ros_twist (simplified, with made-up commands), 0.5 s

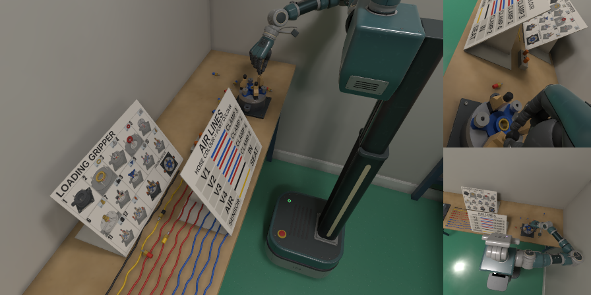R 400 -218 177, 0 0 -100, 38 93 0, 4, tips 16 33 124, 16 59 126, 7 44 66, -10 42 59, -21 41 54. Base. Camera 189 899 884, 23 -64 -73, -94 -33 0

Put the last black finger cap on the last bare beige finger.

twist: {linear: {x: -0.002, y: 0.001, z: -0.014}, angular: {x: 0.02, y: -0.01, z: 0.00}}
gripper: {position: 0.000}
thumb: {thumb_x: 0.000, thumb_y: 0.000, thumb_z: 0.000}
index: {index_x: 0.000, index_y: 0.000, index_z: 0.000}
middle: {middle_x: 0.000, middle_y: 0.000, middle_z: 0.000}
ring: {ring_x: 0.000, ring_y: 0.000, ring_z: 0.000}
little: {little_x: 0.000, little_y: 0.000, little_z: 0.000}
cmd_vel: {linear: {x: 0.000, y: 0.000}, angular: {z: 0.000}}
